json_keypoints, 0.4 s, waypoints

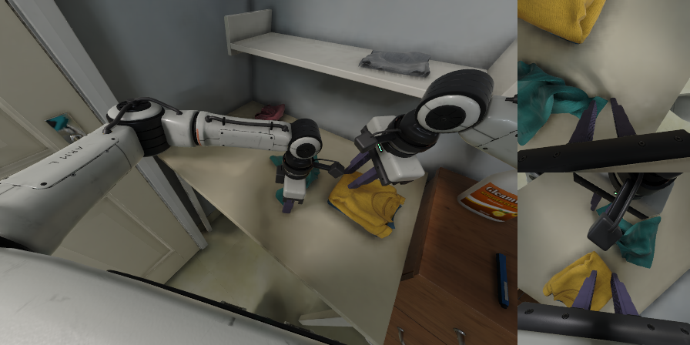R 492 -150 930, 28 8 -96, 90 31 29, 31. L 440 4 818, 4 1 -100, -99 -10 -4, 31. Base. Head 14 49. Camera 146 19 1287, 64 16 -75, 25 -97 0
{"right": {"points": [458.1, -159.5, 1044.9, 469.1, -157.5, 922.7, 515.2, -141.6, 937.8]}, "left": {"points": [435.4, 2.7, 938.2, 414.5, 1.3, 817.3, 465.5, 6.5, 819.3]}, "base": [0.0, 0.0, 0.000], "head": [0.251, 0.851]}

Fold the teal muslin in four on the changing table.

{"right": {"points": [458.0, -159.6, 1044.6, 469.0, -157.7, 922.5, 515.0, -141.7, 937.5]}, "left": {"points": [435.5, 2.7, 935.6, 414.6, 1.2, 814.7, 465.6, 6.5, 816.6]}, "base": [0.0, -0.1, -0.001], "head": [0.250, 0.849]}
